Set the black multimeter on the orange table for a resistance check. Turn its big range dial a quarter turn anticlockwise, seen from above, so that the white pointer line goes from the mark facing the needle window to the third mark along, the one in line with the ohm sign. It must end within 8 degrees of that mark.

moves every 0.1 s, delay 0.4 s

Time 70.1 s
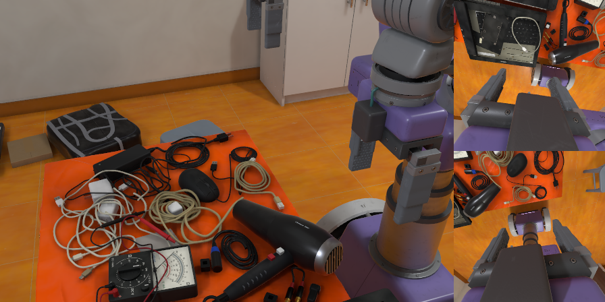C534 R515580470500600500473500596094e566499520 L544589360500600500473500596094e604506397

hold
R500503500 L500503500
R500509500e500509500 L500509500e500509500
R500517500e500518500 L500517500e500518500
R500523500e500522500 L500524500e500522500
R500525500e499521499 L500525500e499522499
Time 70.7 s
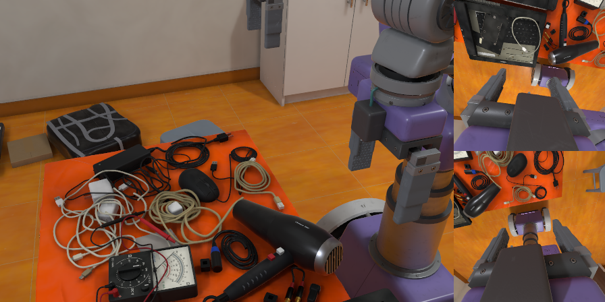C534 R515580470500600500473500596094e566499520 L544589360500600500473500596094e604506397

R500524500e499521500 L501523500e500521499
R500521500e500521500 L500521500e500521500
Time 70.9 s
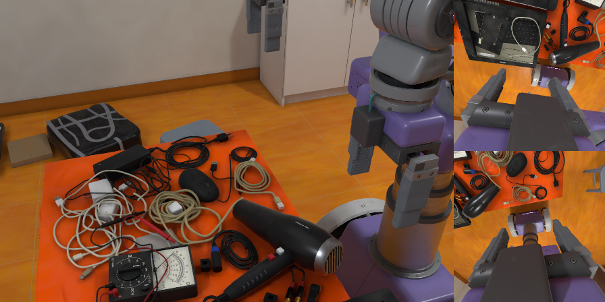C534 R515583470500600500473500596094e566501520 L544592360500600500473500596094e604507397

R500520500e500521500 L500521500e500521500
R500517500e501520500 L500518500e500520501
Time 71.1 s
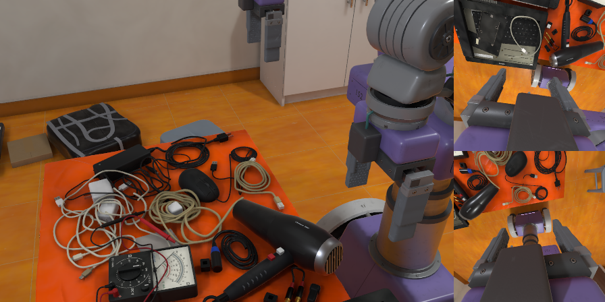C534 R515589470500600500473500596094e566505520 L544597360500600500473500596094e604512397

R500510500e502516501 L500510499e501516501
hold
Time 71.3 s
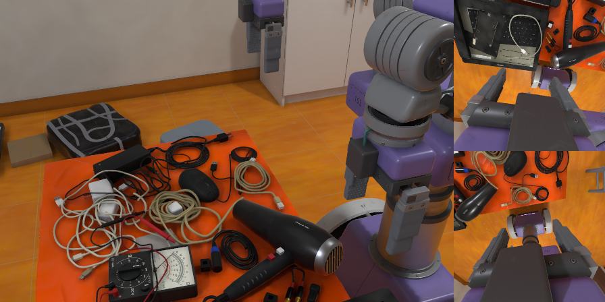C534 R515594470500600500473500596094e566510520 L544602360500600500473500596094e604517397

hold
hold
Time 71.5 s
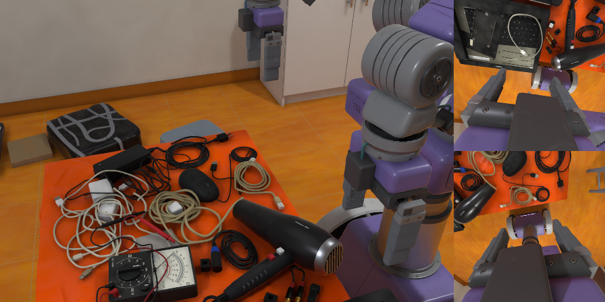C534 R515598470500600500473500596094e566515520 L544607360500600500473500596094e604521397

hold
hold
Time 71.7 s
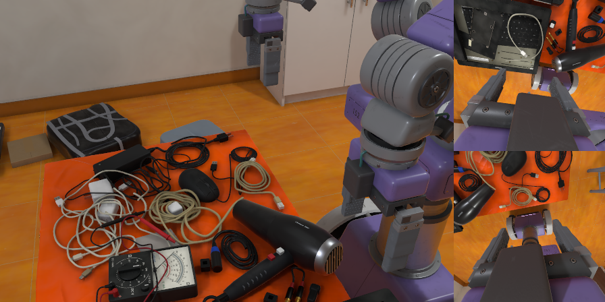C534 R515600470500600500473500596094e566519520 L544608359500600500473500596094e604525397

R500501500 L489502506500500501488
L476503512499500503477
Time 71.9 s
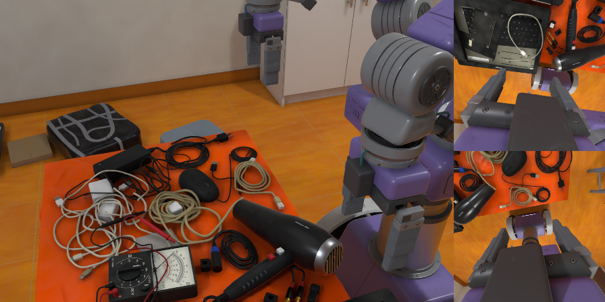C534 R515600470500600500473500596094e566519520 L544608360500600500473500596094e604525397

L463504517498501504500
L455504519498501505468
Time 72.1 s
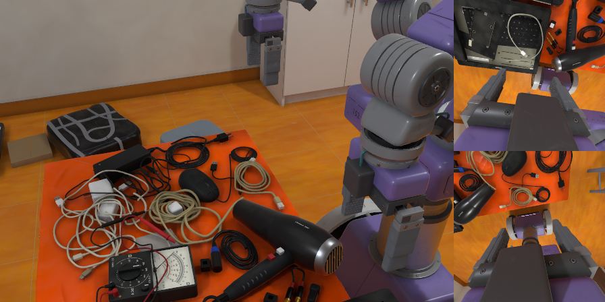C534 R515600470500600500473500596094e566519520 L544608359500600500473500596094e604525397

L452506521498501506500
L452507521498501506486
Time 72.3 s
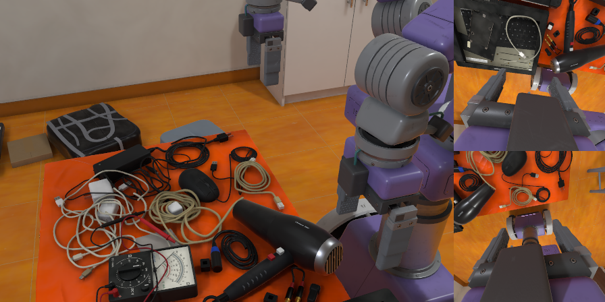C534 R516600470500600500473500596094e566519520 L541609361499600500473500596094e603526397

L453508520498501506500
L453509520498501506488
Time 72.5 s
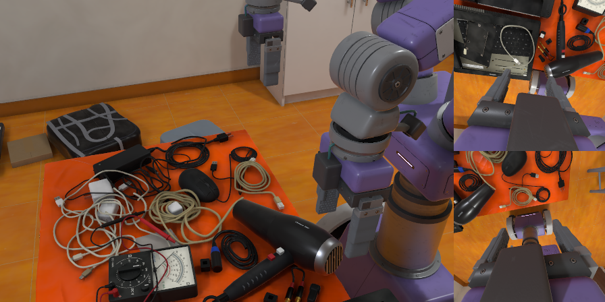C534 R515600470500600500473500596094e566519520 L535609364496600499473500596076e600527398

L453510519498501506500
L452511519498501507489
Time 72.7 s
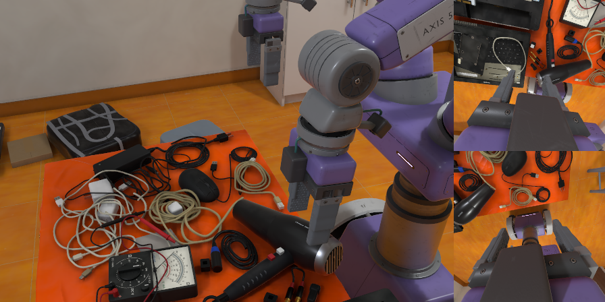C534 R515600470500600500473500596094e566519520 L522611370491600497474501597052e594529398

L453513518498501507500
L453515518498501506500
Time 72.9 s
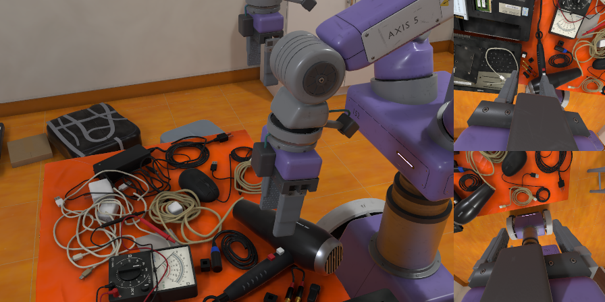C534 R515600470500600500473500596094e566519520 L514612373488599496474501597047e588532399

L454517517498501506500
L455520515498501506500
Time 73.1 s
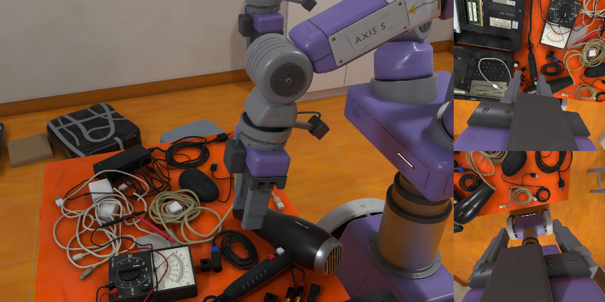C534 R515600470500600500473500596094e566519520 L504614377484599495475501597035e582535401

L457524512498501506500
L459528510498501506500
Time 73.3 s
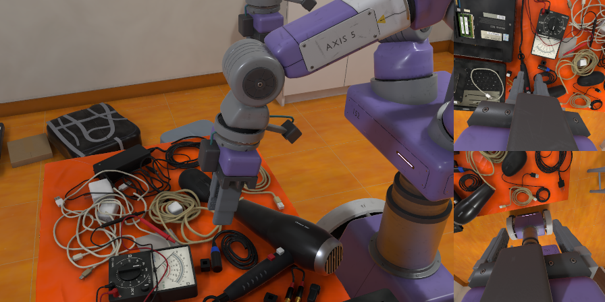C534 R515600470500600500473500596094e566519520 L491618382478597493476501597024e576539403

L466528506498501506500
L475526503498501505500
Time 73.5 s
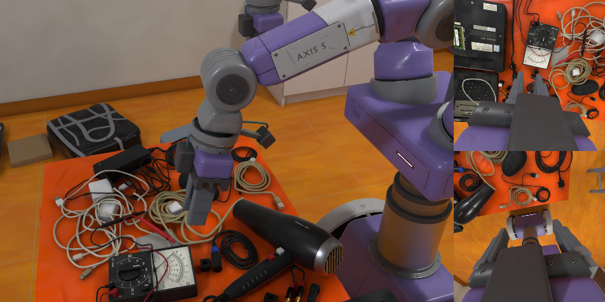C534 R515600470500600500473500596094e566519520 L481622386474596492477502597024e569545406

L484521500
L491516499499500502500
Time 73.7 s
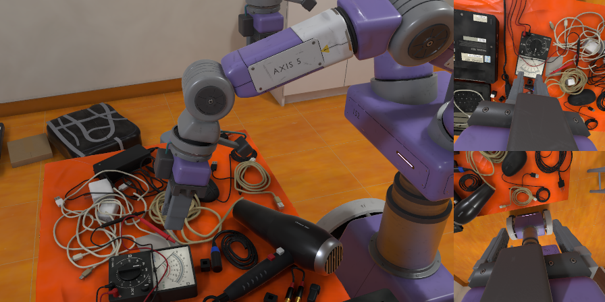C534 R515600470500600500473500596094e566519520 L472627389470595491477502597024e562553408

L495509499
L498504499
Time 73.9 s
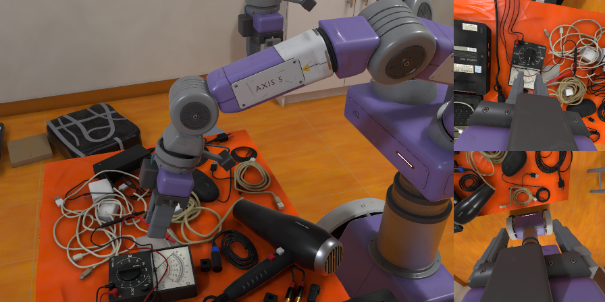C534 R515600470500600500473500596094e566519520 L465633390466594490478503597024e557561410

hold
hold
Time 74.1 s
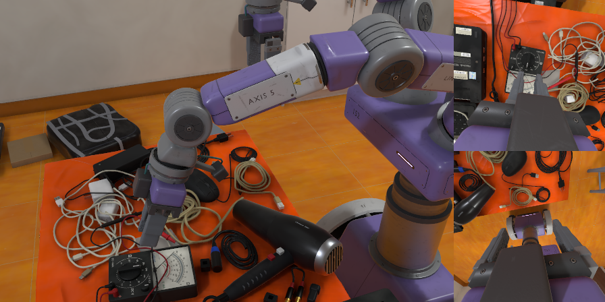C534 R515600470500600500473500596094e566519520 L462638390465593489478503598024e555566411

hold
L494508496500501502500
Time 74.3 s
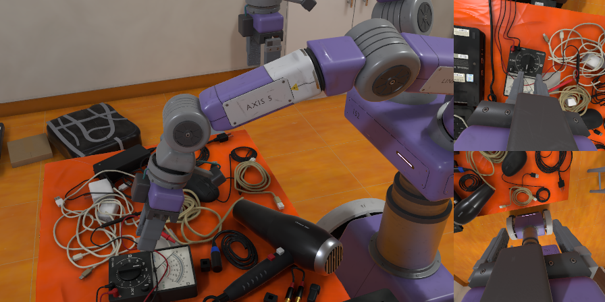C534 R515600470500600500473500596094e566519520 L461639390464593489478503597024e554568412

L489515492499501503500
L487520492498501503500
L488519494498501503500
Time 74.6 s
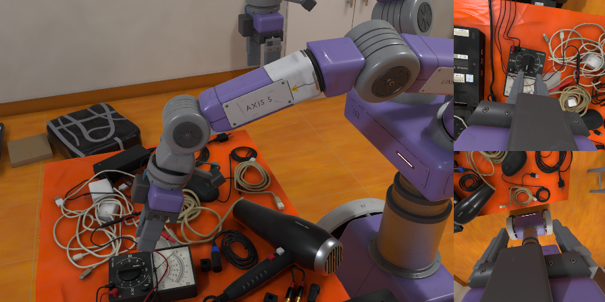C534 R515600470500600500473500596094e566519520 L461639390464593489478503597024e554569412

L490516496498501503500
L493512497
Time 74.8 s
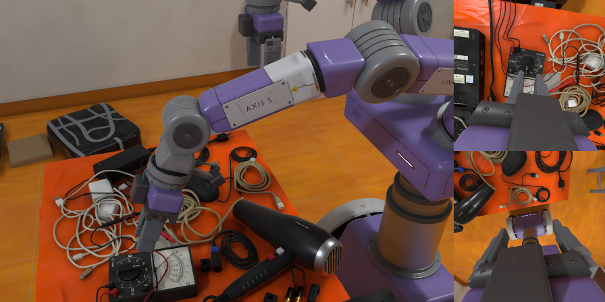C534 R516600470500600500473500596094e566519520 L460640390463592489478503598024e553570411

L495509498
L497506499500500501500
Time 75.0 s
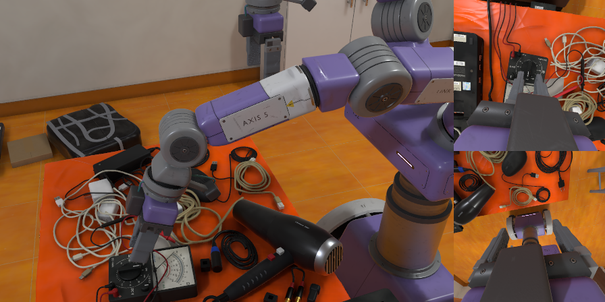C534 R515600470500600500473500596094e566519520 L457645388461591488479504598024e552576412

L498503500
hold
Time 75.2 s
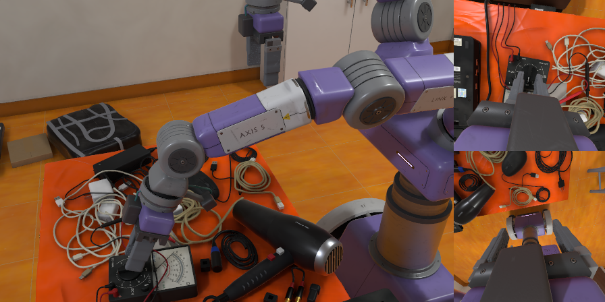C534 R515600470500600500473500596094e566519520 L455648387459590487480505598024e551582412

L500502500
L500502500500500500484
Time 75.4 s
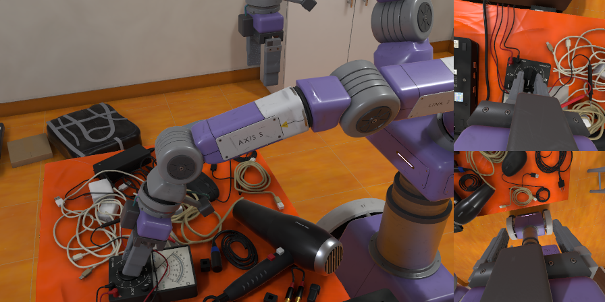C534 R515600470500600500473500596094e566519520 L454650386458590487480505598024e550586413

hold
hold
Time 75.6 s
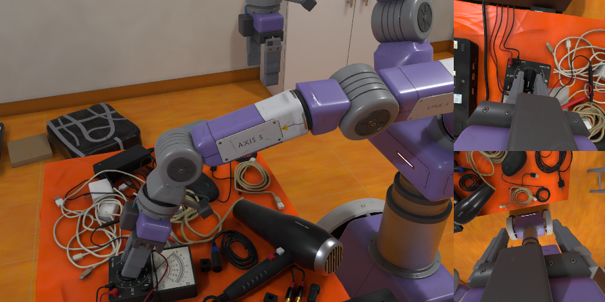C534 R516600470500600500473500596094e566519520 L454651386457590487480505598024e550587413

hold
hold
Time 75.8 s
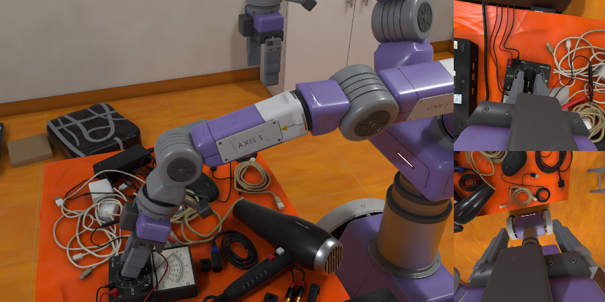C534 R516600470500600500473500596094e566519520 L453651386457590487480505598024e550587413

hold
L500502499500499500500
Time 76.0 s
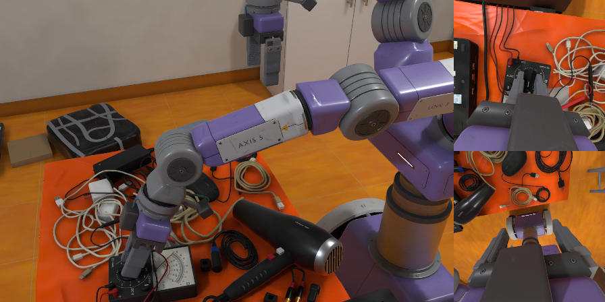C534 R516600470500600500473500596094e566519520 L453651386457590487480504598022e550587413

L500502499503493501500
L500502499507486502500
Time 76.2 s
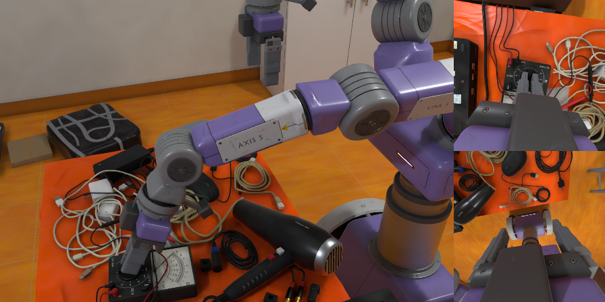C534 R516600470500600500473500596094e566519520 L453651386457590487480504598009e550587413

L500502499511476503500
L500502499514468504500
L500502500518462506500
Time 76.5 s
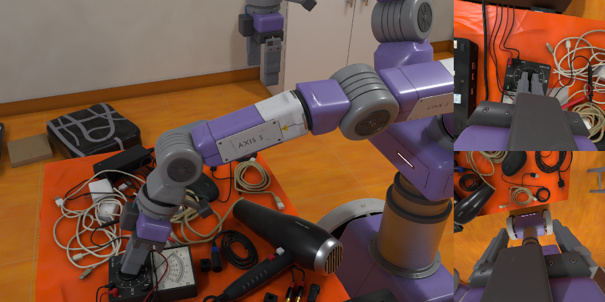C534 R516600470500600500473500596094e566519520 L453651386457590487478504598009e550587413

L500502500520458507500
L500502500521456507500
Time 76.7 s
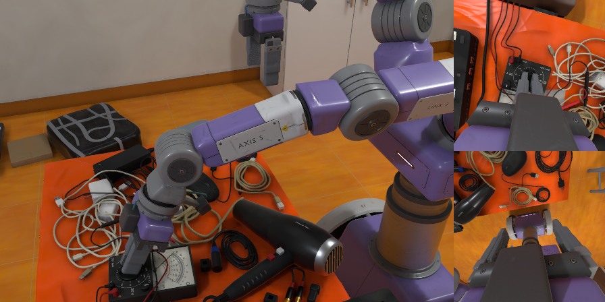C534 R516600470500600500473500596094e566519520 L453651386457590488466497594009e550587413

L500503500522456506500
L500503500520459506500
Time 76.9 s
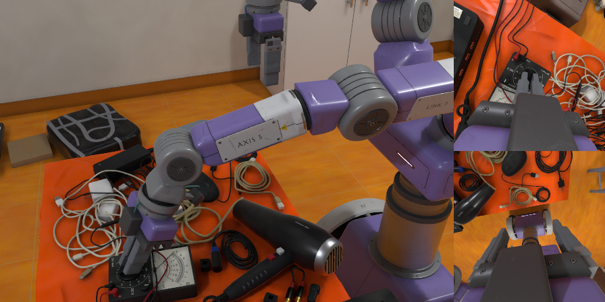C534 R516600470500600500473500596094e566519520 L453651386458590487444486581010e550587414

L500503500517464506500
L499503501514472505500
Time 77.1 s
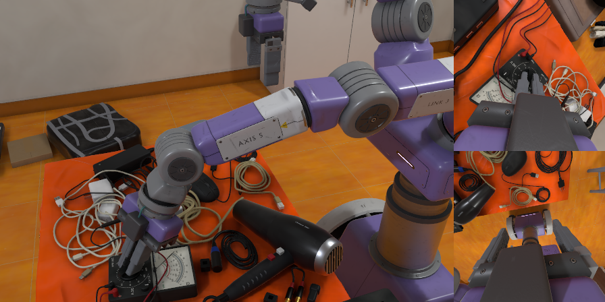C534 R516600470500600500473500596094e566519520 L454650386457589486422472556010e550586414

L499503500510480503500
L499503500505489501500
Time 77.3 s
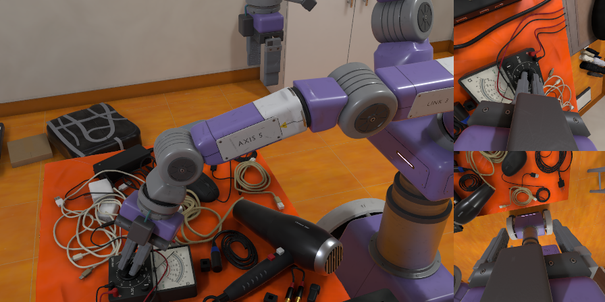C534 R516600470500600500473500596094e566519520 L454650386458590487411461524010e550586414

hold
hold
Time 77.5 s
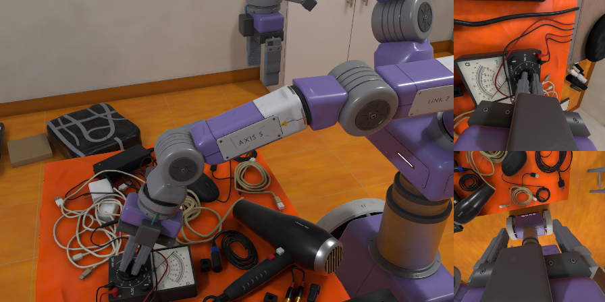C534 R516600470500600500473500596094e566519520 L454650386457589487410456497009e550586414

hold
L500501500
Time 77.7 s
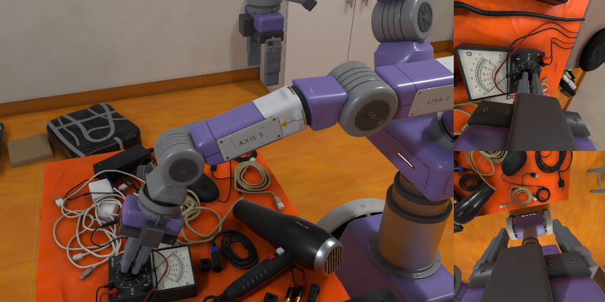C534 R516600470500600500473500596094e566519520 L454651386458590487412456483008e550586414

hold
hold
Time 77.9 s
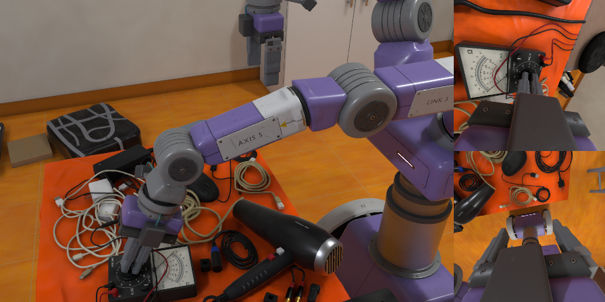C534 R516600470500600500473500596094e566519520 L454651386458590487412456482007e549587415

hold
hold
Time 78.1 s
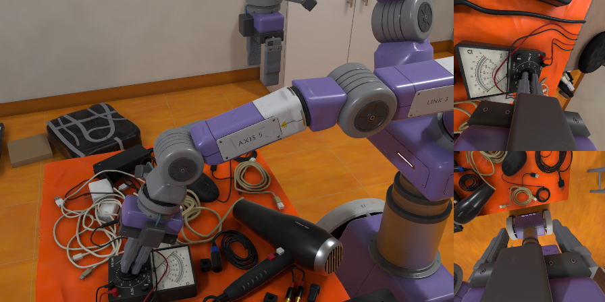C534 R516600470500600500473500596094e566519520 L454651386458590487412456482007e549587415

L499501500500500500507
hold
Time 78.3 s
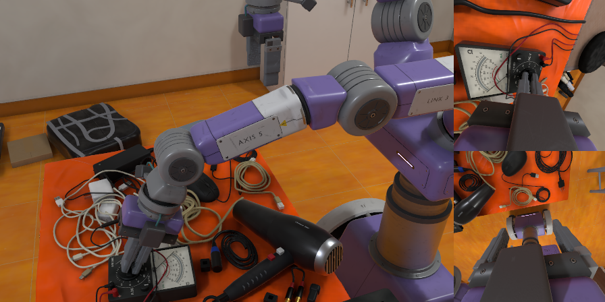C534 R516600470500600500473500596094e566519520 L454650386458590487412456482007e550585415

hold
hold
L501501500
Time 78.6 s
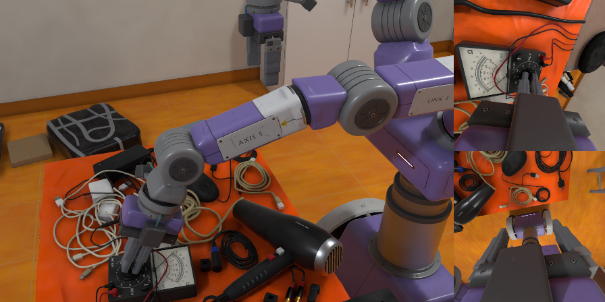C534 R516600470500600500473500596094e566519520 L454651386458590487412456482007e550585415

L503495501
L507487502500500499538
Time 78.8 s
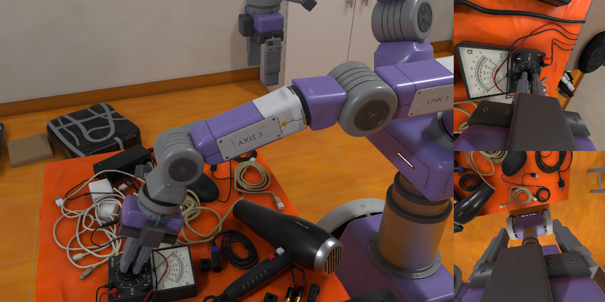C534 R516600470500600500473500596094e566519520 L453650386457589487412455482014e549586415

L511474504
L516465506500500500540
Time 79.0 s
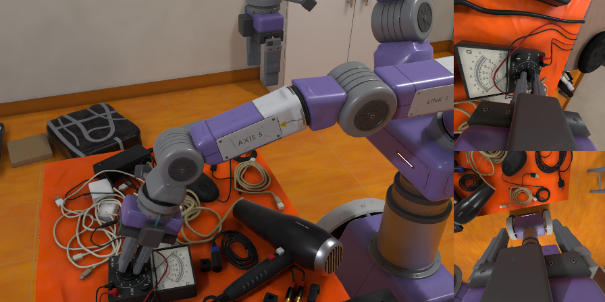C534 R515600470500600500473500596094e566519520 L453650386457589487412455482014e549586415

L518461506500500500537
L519461506500500500537
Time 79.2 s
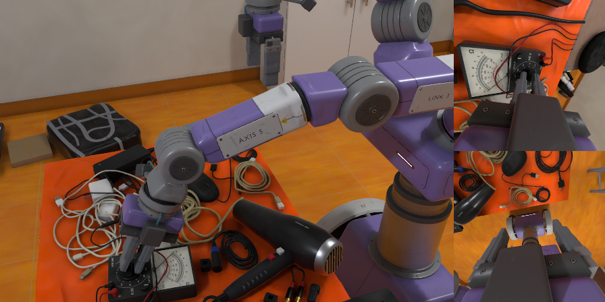C534 R515600470500600500473500596094e566519520 L454649386458590487412456482021e550584414

L516467505
L512474504
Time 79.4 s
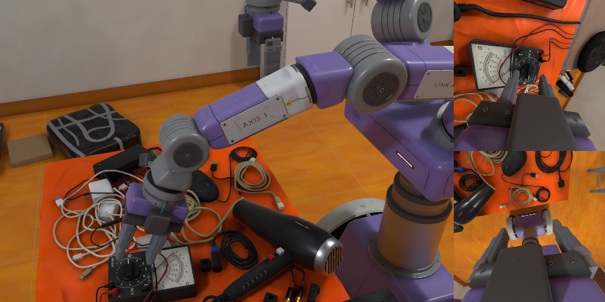C534 R515600470500600500473500596094e566519520 L457643387458590487412456482049e551575414

L507486502
hold
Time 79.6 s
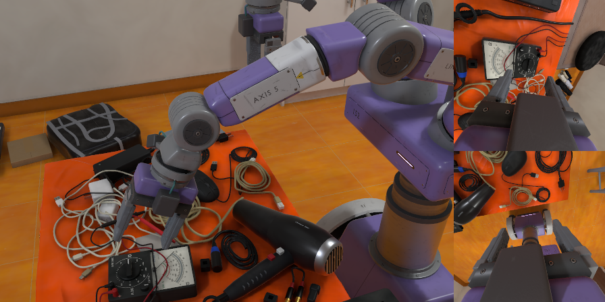C534 R515600470500600500473500596094e566519520 L461634389458590487412456482078e555563415

hold
hold
